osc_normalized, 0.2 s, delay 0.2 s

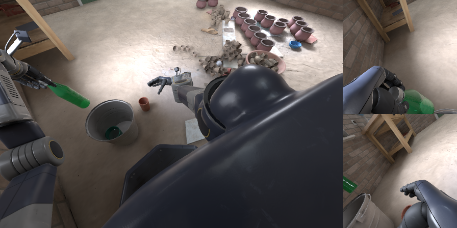R 562 -330 252, 2 96 -28, 100 -4 -6, 96, tips 15 -12 123, 21 106 124, 4 106 126, -12 107 121, -27 101 104. L 715 96 487, -3 -19 -98, -96 -26 8, 22, tips 16 -27 125, 22 -64 126, 4 -66 126, -12 -58 122, -28 -60 109. Camera 81 -46 863, 35 -33 -87, -68 -73 0

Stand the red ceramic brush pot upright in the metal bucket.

[0.048, 0.020, -0.050, -0.312, -0.043, 0.137, -1.00, 0.000, 0.000, 0.000, 0.000, 0.000, 0.000, 0.000, 0.000, 0.000, 0.000, 0.000, 0.000, 0.000, 0.000, 0.000, -0.142, 0.147, 0.053, 0.042, 0.071, -0.001, 0.84, 0.000, 0.000, 0.000, 0.000, 0.000, 0.000, 0.000, 0.000, 0.000, 0.000, 0.000, 0.000, 0.000, 0.000, 0.000]
